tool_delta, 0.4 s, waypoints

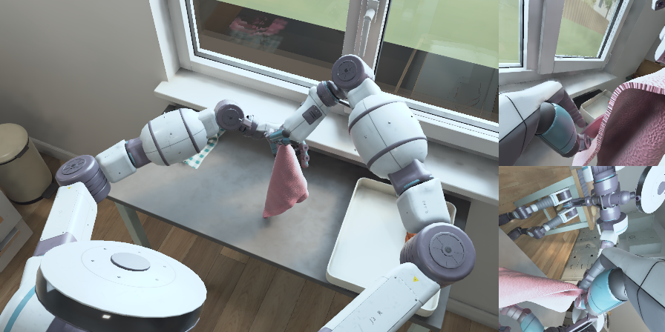R 31 969 832, -55 74 38, -57 0 -82, 0, tips 21 49 154, 32 65 156, 5 63 154. L 93 1153 872, 41 66 -63, -84 1 -54, 6, tips 22 -39 154, 23 -77 155, 8 -54 93. Base. Camera 1315, -3 80 60, 100 4 0

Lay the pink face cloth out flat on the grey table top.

R500500500t502520493i498485494m500496498 L498490505487496513499t500499500i500500500m500500500 B500500500
